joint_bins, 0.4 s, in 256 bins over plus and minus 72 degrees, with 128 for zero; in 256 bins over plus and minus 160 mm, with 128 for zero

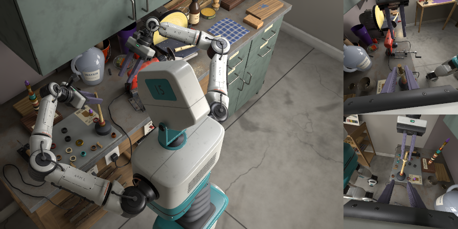R joints 118 58 -101 87 -42 79 125, 488 -194 257, 6 66 -74, 100 -8 0, 44. L joints 111 26 -101 76 -37 63 -54, 513 -37 230, -7 -70 -71, -100 9 0, 27. Torso joints 349. Base. Camera -377 598 1436, 38 -50 -78, -78 -63 2

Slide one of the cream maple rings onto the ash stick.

128 128 128 128 128 128 128 88 115 130 122 136 122 113 121 0 127 128 128 128
